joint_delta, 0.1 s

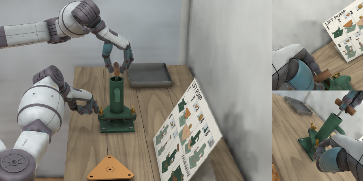R joints 103 45 -70 135 46 -79 56, 605 -11 89, 8 5 -100, 86 50 9, 0, tips 44 96 117, 40 136 149, 7 50 81. L joints 117 39 -60 114 58 -101 62, 748 93 257, 0 1 -100, -100 1 0, 22, tips 21 -35 154, 30 -76 155, 6 -79 155. Torso joints 285. Base. Camera 671 -1567 944, 8 90 -43, 100 -9 1

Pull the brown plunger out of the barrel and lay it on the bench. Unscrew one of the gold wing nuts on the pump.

R501506502492504506487500t500500500i500501500m500500500 L500500500500500500500491t500495500i500506500m500505500 B500500500
